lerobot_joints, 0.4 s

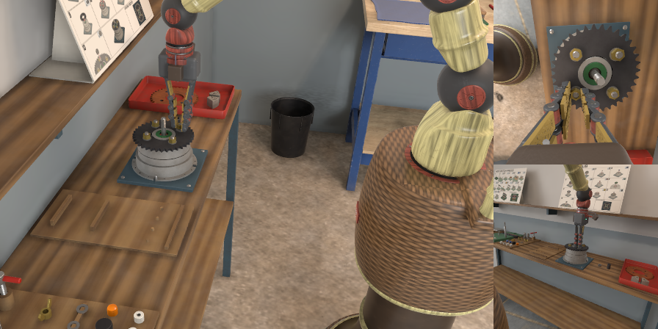R joints 7 26 28 76 2 51 -97, 655 -43 127, 0 0 -100, 100 -3 0, 16. Torso joints 246. Base. Camera 373 1166 800, 7 -84 -54, -99 -12 6
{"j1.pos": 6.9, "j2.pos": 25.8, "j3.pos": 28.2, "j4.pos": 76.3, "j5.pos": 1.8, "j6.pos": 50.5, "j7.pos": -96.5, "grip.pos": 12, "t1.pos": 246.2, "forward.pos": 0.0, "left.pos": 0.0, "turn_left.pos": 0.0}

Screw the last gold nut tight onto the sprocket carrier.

{"j1.pos": 7.0, "j2.pos": 25.7, "j3.pos": 28.4, "j4.pos": 76.5, "j5.pos": 1.8, "j6.pos": 50.0, "j7.pos": -44.3, "grip.pos": 8, "t1.pos": 246.1, "forward.pos": 0.0, "left.pos": 0.0, "turn_left.pos": 0.0}
